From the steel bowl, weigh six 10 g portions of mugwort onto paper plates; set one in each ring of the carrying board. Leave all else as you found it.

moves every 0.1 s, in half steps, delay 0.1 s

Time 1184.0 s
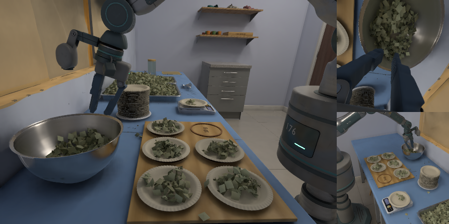C520 R447542377468595498406468492025e552433387

R477490429
hold
hold
hold
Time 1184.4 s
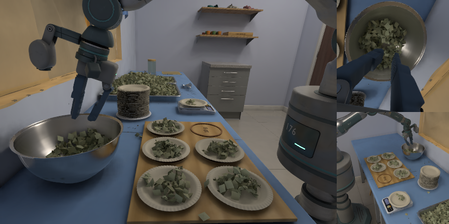C520 R443541364467594496407467487025e550438380

hold
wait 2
R504498503
hold
hold
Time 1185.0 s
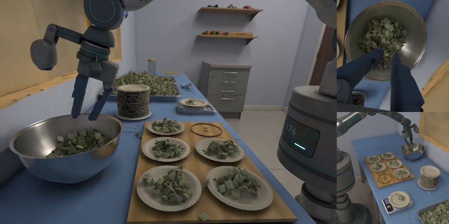C520 R443541365467594496407466487025e550438381

hold
R490506513499514504511
R481516524499530506522
R475524532499538508500
R473522531502538510525
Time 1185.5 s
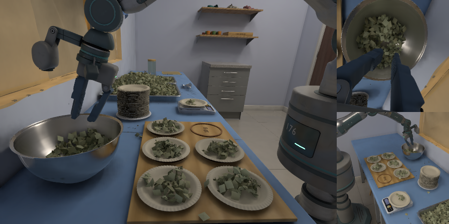C520 R441542367465594499407465496032e549440381

R475520531502540510500
R475520531503540510512
R477522530503540508500
R477522532504538507517
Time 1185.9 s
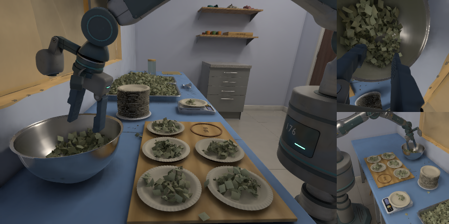C520 R435547373460591509411459521069e546446380

R477524532505538509500
R478530532505538509505
R480546529505536506500
R485560527504530507500
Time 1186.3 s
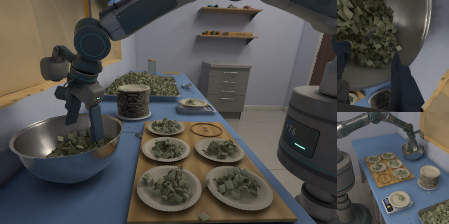C520 R430553379460589522422454542088e542457379

R492572517503518505500
R500572507
R504564502
R506550501500500500490
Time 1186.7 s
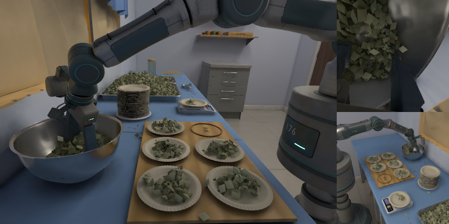C520 R428567382462588529430452552088e539472378

R509532498496500495500
R512522496492500489482
R514522495489500486500
R515520494489500486479
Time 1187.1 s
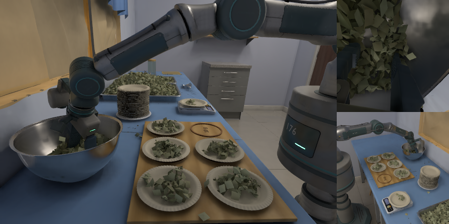C520 R429573382465590527428455553069e539479378

R520522490488498484500
R519522488487500482500
R525518486486500485483
R531522484489498488500
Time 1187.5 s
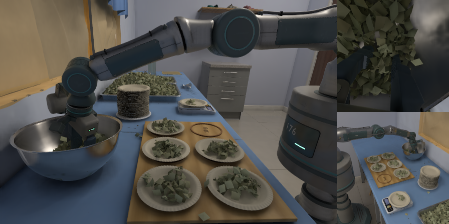C520 R430576380475595520424468556048e538492380

R528514487495498494484
R526512491500500500500
R524508492506500508494
R524504495511500514500
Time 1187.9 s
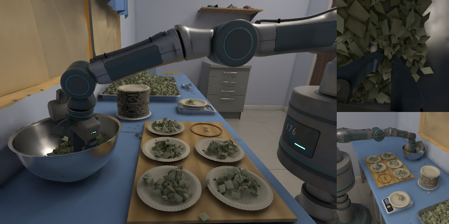C520 R434580377479596516422474557018e538491380

R518502494511500514500
hold
hold
hold
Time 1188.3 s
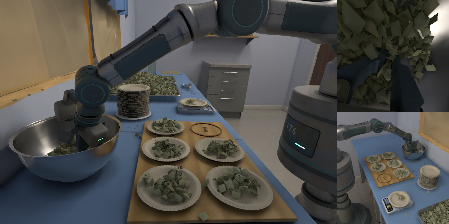C520 R437580376471593522425464556012e539476377

R503496500500498500500
R503484500502496503500
R503468500505494506500
R500452500506492508500
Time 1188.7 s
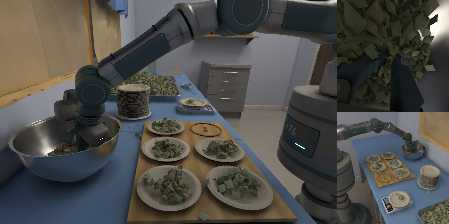C520 R437580376471593522425463555013e539475377

R500438500508490511500
R500426503510486515500
R498428497504480514500
R495444492495474510500
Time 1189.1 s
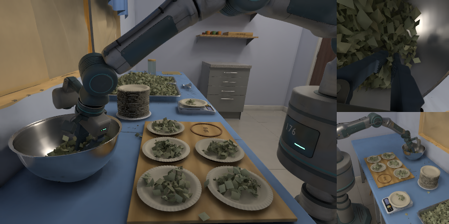C520 R436569376462589524424454547013e542462376

R492460486490470510500
R489464483490468512500
R491464480492468512500
R491464482493468515500
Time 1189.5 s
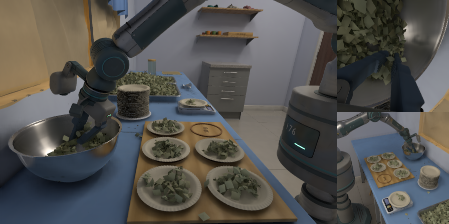C520 R435560373451586512420450533013e544450378

R493464483495470518500
R492462484497472519500
R490462482500474520500
R489462483503476524500
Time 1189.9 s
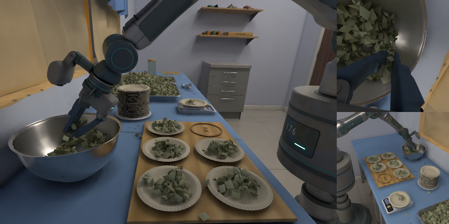C520 R433553369440580498421442518013e547444381

R494468482504478522500
R497474484505484518500
R498480490504490514500
R498482494506492512500
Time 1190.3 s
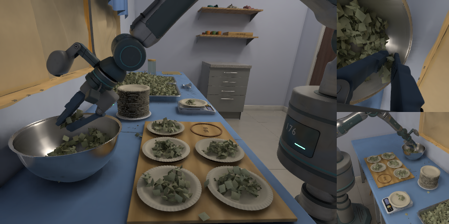C520 R430547366430571491428431505013e548440382

R500482492507492514500
R497474486511490521500
R495470486512488523500
R497476492508492517500
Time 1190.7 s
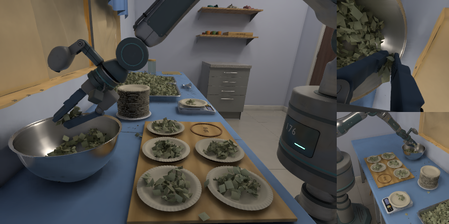C520 R429543365424564489436423497013e549438382

hold
hold
hold
hold
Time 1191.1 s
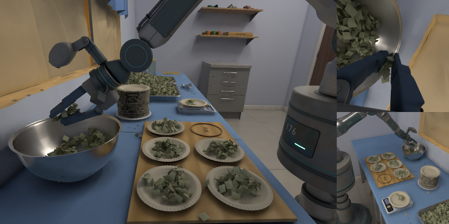C520 R429540363420559489442419492013e550438381

R502496500
R500496498
hold
hold
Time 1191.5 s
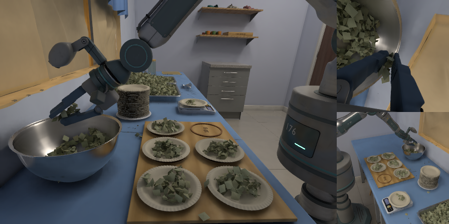C520 R429540363420559489442419492013e550438381

hold
hold
hold
hold
hold
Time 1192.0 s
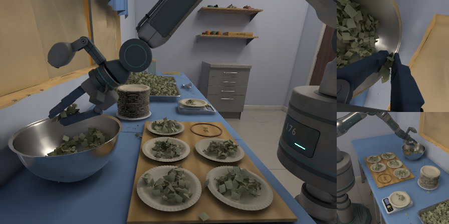C520 R428540363420559489442419492013e550438381

hold
hold
hold
hold
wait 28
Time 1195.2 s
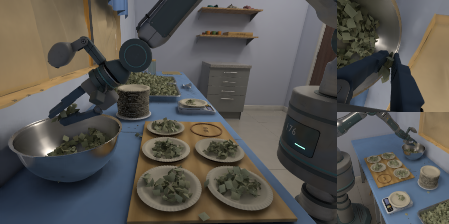C520 R428540363420559489442419492013e550438381

hold
hold
hold
hold
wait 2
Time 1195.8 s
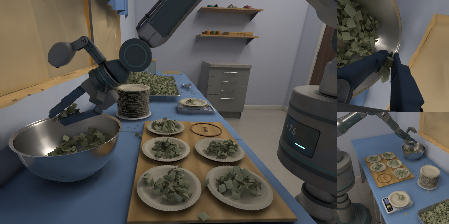C520 R428540363420559489442419492013e550438381

hold
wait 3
R518518466
R531536448
R521534513
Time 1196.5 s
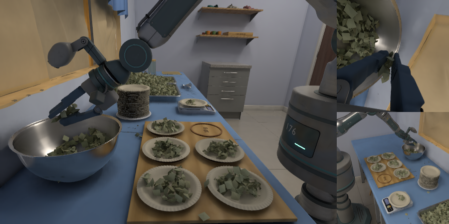C520 R429541362420559489442419492013e550438380

R498510595
R498496544500500500500
R512496437
R507498459
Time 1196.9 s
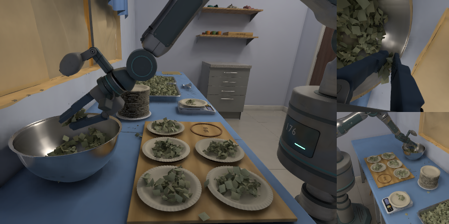C520 R431546369420559489442419493013e549439383

R491494569
R480476576
R483458490
R491462440
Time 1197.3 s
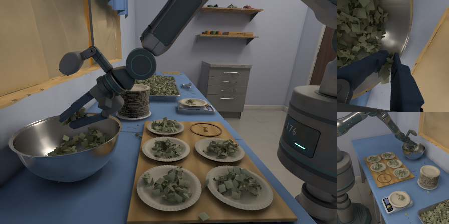C520 R430545371420559489441419492013e549439385

hold
R502496498
hold
hold
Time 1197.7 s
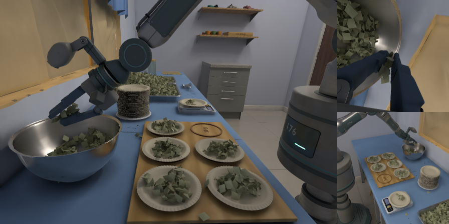C520 R429541363420559489441419492013e550438381

hold
hold
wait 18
R504494513500502500500
R507492527500504500500
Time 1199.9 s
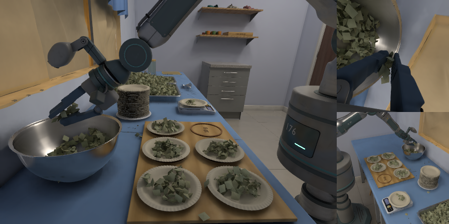C520 R429540363420559489442419492013e550438381

R508486545500506500500
R511482562500508500500
R515476580500510500500
R520474592500512500500
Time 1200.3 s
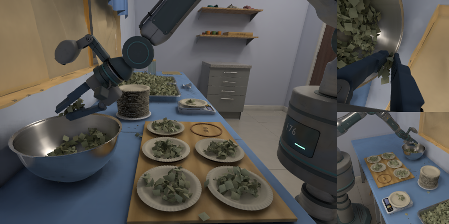C520 R430539371420559492441419494013e551435384

R523474598500514500500
R525474595500514500500
R527474595500514500500
R531474594500514500500
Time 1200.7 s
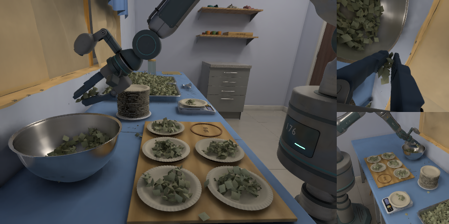C520 R434534389419559499441419499013e554429392

R533474596500514500500
R536478595500514500500
R536480594502514500500
R540486593502514500500
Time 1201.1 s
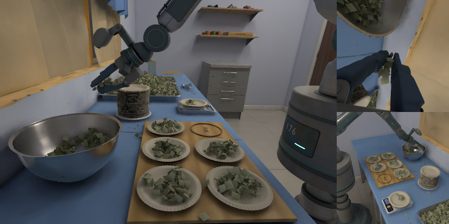C520 R440529408419559506441419505013e558423400

R544488592500516500500
R546494591500516500500
R549494589500516500500
R551498588502514500500
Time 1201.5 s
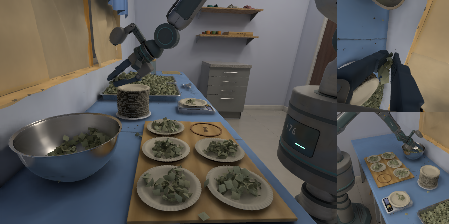C520 R448528427420559514442419511013e563419407

R553498587502514500500
R555496586500516500500
R557496584500516500500
R561496582500516500500
